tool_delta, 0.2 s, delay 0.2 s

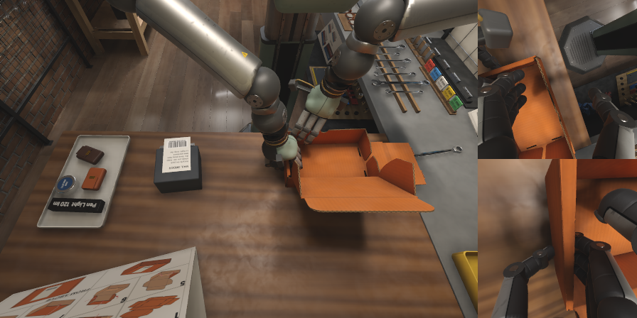R 151 586 328, 34 94 -2, 94 -34 -3, 3, tips 0 -11 142, 23 10 145, 0 10 144, -23 10 145. L 209 506 438, -10 98 15, 41 -9 91, 100, tips 0 60 145, 23 -58 147, 0 -58 147, -23 -58 147. Base. Camera 612, 1 86 52, 100 -2 0

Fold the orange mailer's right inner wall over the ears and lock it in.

R501498503500500500497t500515494i500484491m500485492r500487494 L504502505503507500501t500500500i500500500m500500500r500500500 B500500500
